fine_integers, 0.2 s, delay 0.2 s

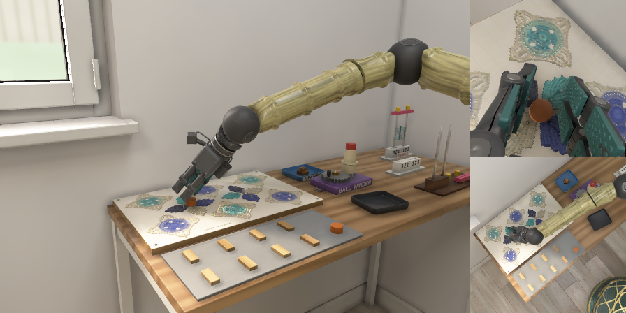R 945 -99 67, 64 8 -76, 14 -99 1, 37. Base. Camera 388 571 390, 51 -82 -27, -85 -53 0
94542,-9928,6693,-29018,-2022,-10698,3680,0,0,0

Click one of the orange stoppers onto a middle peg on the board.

94523,-9966,7118,-29067,-2055,-10734,1177,-19,1,-1
